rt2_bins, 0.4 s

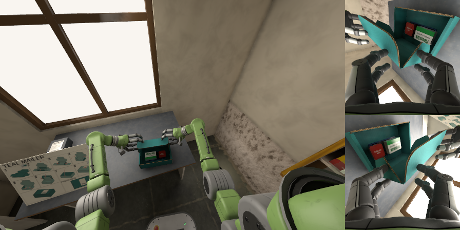R 567 -36 204, 18 72 -67, 10 66 74, 60, tips 19 -38 147, 18 38 146, -18 37 147, -18 -37 147. L 561 159 204, 22 -71 -67, -14 66 -74, 61, tips 18 38 147, 18 -39 147, -18 -37 147, -18 37 147. Base. Camera 115 -11 892, 70 -10 -71, -14 -99 0

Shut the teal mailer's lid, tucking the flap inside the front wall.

0 94 127 100 128 75 129 139 127 128 128 128 127 128 128 128 128 128 128 128 94 126 101 129 75 128 138 129 128 128 128 129 128 128 128 128 128 128 128 128 128 128
